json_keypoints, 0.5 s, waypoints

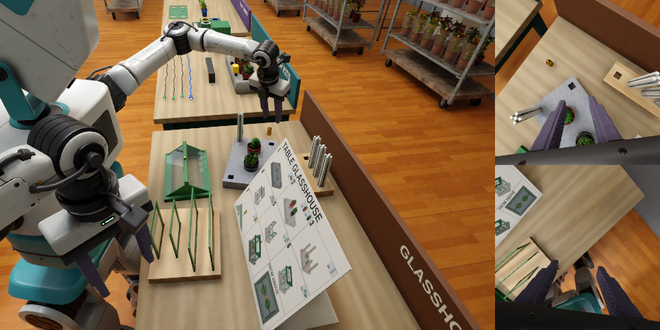R 301 -209 302, 0 0 -100, -57 -82 0, 72. L 507 485 199, 13 26 -96, 88 -47 -1, 41. Base. Camera 522 -442 768, -8 75 -66, 99 13 3
{"right": {"points": [300.8, -208.9, 422.0, 327.1, -171.3, 301.9, 274.9, -247.2, 302.1]}, "left": {"points": [491.0, 453.6, 313.4, 533.9, 470.8, 198.5, 479.7, 500.0, 199.1]}, "base": [0.0, 0.0, 0.000]}

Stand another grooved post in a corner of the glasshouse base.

{"right": {"points": [301.0, -209.1, 421.8, 327.1, -171.4, 301.7, 274.9, -247.3, 301.9]}, "left": {"points": [620.4, 390.4, 315.1, 666.3, 381.6, 200.4, 636.2, 435.2, 200.7]}}
